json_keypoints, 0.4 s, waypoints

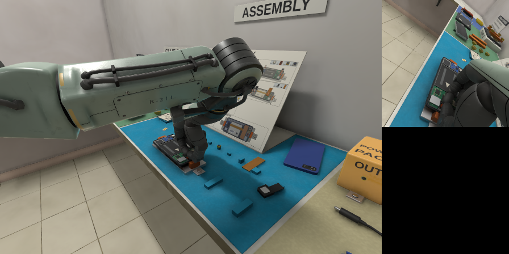R 502 126 23, 0 0 -100, -16 99 0, 0, tips 22 48 127, 26 63 128, 8 52 89, -13 49 79. Camera 374 -263 301, 29 86 -43, 94 -34 -4
{"arm": {"points": [501.4, 125.9, 143.1, 503.6, 116.6, 23.1, 500.4, 136.3, 23.1], "thumb": [22.1, 48.3, 126.8], "index": [25.6, 62.5, 128.1], "middle": [8.4, 52.2, 88.5], "ring": [-13.3, 48.6, 79.3]}}

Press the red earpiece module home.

{"arm": {"points": [501.0, 126.8, 126.0, 502.7, 117.0, 6.0, 499.4, 136.7, 6.0], "thumb": [23.0, 52.4, 125.8], "index": [26.2, 58.1, 127.7], "middle": [8.4, 52.1, 81.6], "ring": [-13.3, 48.7, 73.7]}}
